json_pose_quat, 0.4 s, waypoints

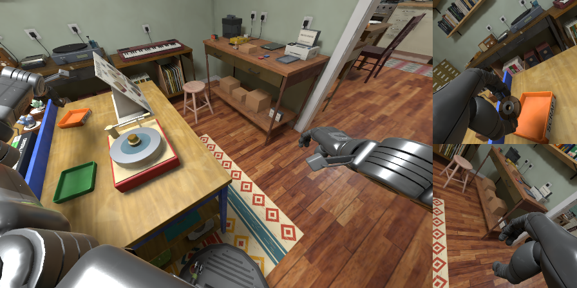R 465 -131 108, 29 6 -96, 90 32 29, 36, tips 15 21 124, 24 72 125, 6 73 125, -10 40 66, -21 39 60. L 407 896 143, 16 35 -92, -35 -85 -38, 38, tips 15 -20 124, 24 -73 125, 6 -73 125, -10 -43 56, -22 -42 51. Base. Camera 113 21 462, 62 26 -74, 34 -94 -4
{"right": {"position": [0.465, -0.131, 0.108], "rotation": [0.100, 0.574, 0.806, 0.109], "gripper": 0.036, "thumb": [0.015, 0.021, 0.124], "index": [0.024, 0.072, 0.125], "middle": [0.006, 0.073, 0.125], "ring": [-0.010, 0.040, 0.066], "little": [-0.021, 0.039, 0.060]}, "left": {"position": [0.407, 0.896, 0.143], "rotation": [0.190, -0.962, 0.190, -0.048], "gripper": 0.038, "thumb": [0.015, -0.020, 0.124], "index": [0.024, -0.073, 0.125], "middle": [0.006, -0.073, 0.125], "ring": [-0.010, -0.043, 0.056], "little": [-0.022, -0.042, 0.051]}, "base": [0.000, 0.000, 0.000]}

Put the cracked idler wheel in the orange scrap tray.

{"right": {"position": [0.464, -0.130, 0.071], "rotation": [0.100, 0.574, 0.805, 0.109], "little": [-0.021, 0.039, 0.059]}, "left": {"position": [0.407, 0.896, 0.105], "rotation": [0.190, -0.962, 0.190, -0.049], "gripper": 0.023, "thumb": [0.016, -0.033, 0.122], "index": [0.023, -0.067, 0.124], "middle": [0.006, -0.067, 0.123], "ring": [-0.011, -0.043, 0.056], "little": [-0.021, -0.041, 0.052]}}
